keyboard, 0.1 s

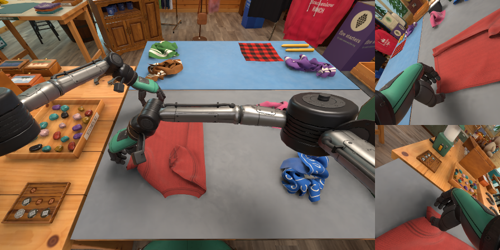R -188 463 244, 0 100 0, -100 0 -1, 29, tips 15 25 124, 21 69 125, 4 69 125, -13 70 121, -28 72 109. L -147 460 501, 0 100 0, -97 0 -25, 36, tips 15 -21 124, 21 -73 125, 4 -73 125, -12 -73 122, -27 -75 109. Base. Head 0 43. Camera 499, 0 76 65, 100 0 0

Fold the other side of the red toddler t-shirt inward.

R> a1 f3 w1 L> d1 f3 x1
